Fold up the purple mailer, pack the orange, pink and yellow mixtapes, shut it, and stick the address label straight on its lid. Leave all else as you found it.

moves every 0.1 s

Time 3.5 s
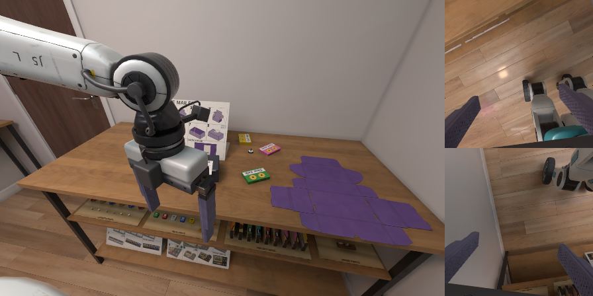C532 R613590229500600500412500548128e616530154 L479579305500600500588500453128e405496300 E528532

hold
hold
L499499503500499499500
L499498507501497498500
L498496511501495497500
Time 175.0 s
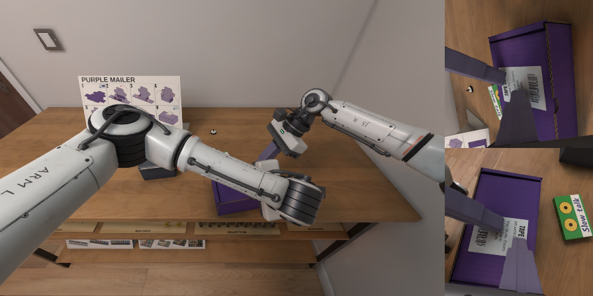C543 R527612343450586490479500598000e599553285 L522612333487572568515570430000e461545306 E506543

L505508479
L505508479
hold
L503508490
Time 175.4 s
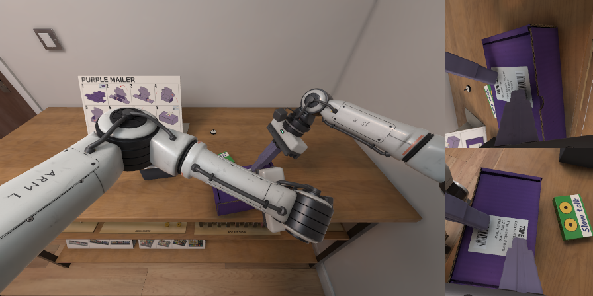C543 R527612343450586490479500598000e599553286 L524612328487572568515570430000e464546305 E506543

hold
L502507493
L502505493
L501495494e499492501
R501506500 L499483496
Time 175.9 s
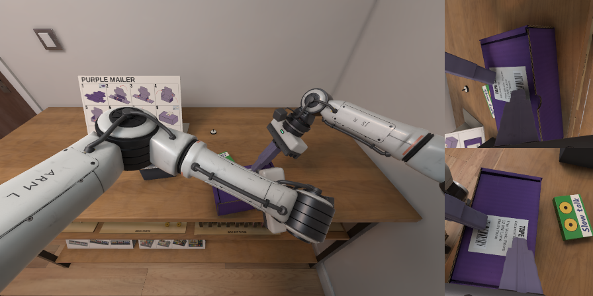C543 R527612343450586490479500598000e599553285 L524612327487573567515569429000e464545305 E506543

R503495500 L492469498e492474504
R507481500499500499540 L484465494499500500540e488458503
R517469499500500500540 L474466490499500500540e482448501
R529466496500500500540 L464472489499499500540e476448498
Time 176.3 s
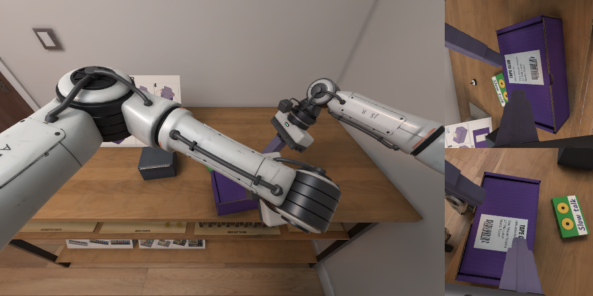C543 R531605343451587490480500598000e601549284 L517598323488574566515567427000e458528306 E506543

R541470494500500500540 L455480489500499501540e467462499
R549474493500500500540 L449485490500499501540e459479500
R553475492500500500540 L446488490499500501540e455478496
R549477492499500500540 L446488490499500500540e453472490
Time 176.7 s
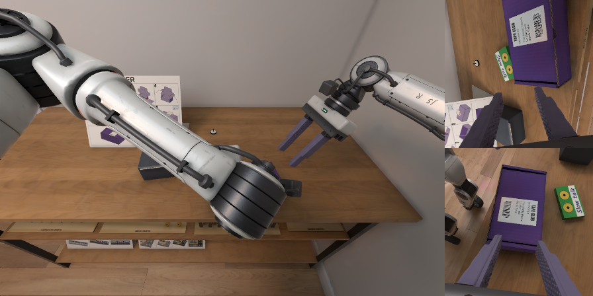C543 R551593340451587490480500598066e612544277 L496590319488574566515567427062e440515305 E506543

R531485495499500500540 L446488490500499500540
R510496498499500500540 L450489491500499501540
R500501501500499499522 L468494494499499501527
hold
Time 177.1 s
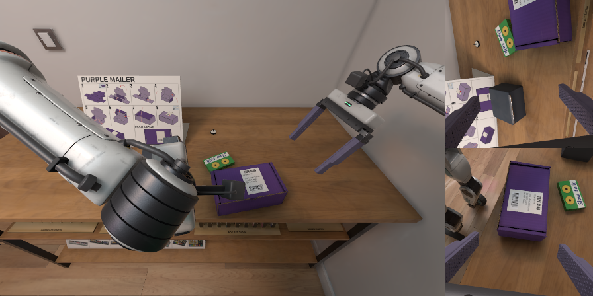C543 R559589339451587490480500598128e615542275 L477586315488574566515567427128e421509300 E506543

R501501500500500500500 L499500500500499501500
hold
hold
hold
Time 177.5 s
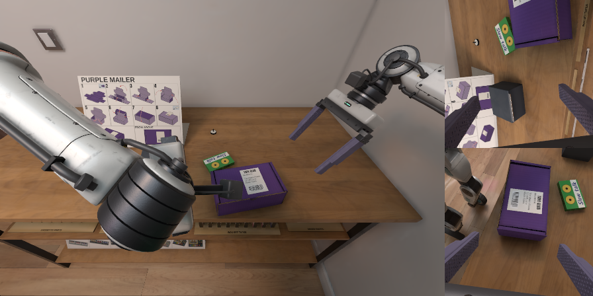C543 R559589339451586490480500598128e614542275 L477585315487574566515567427128e421509300 E506543

hold
hold
hold
hold
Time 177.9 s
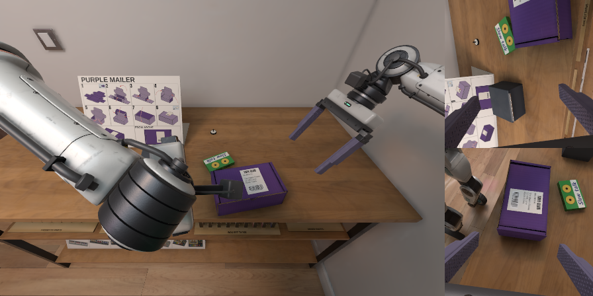C543 R559589339451586490480500598128e614542275 L477585315487574566515567427128e421509300 E506543

hold
hold
hold
hold
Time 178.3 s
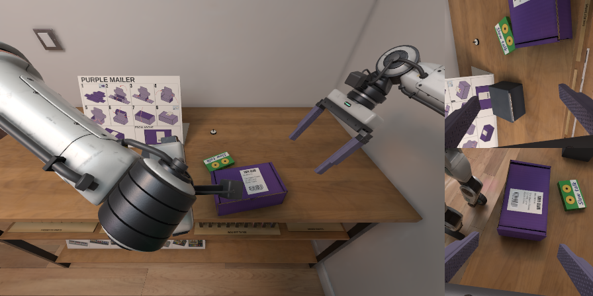C543 R559589339451586490480500598128e614542275 L477585315487574566515567427128e421509300 E506543

done
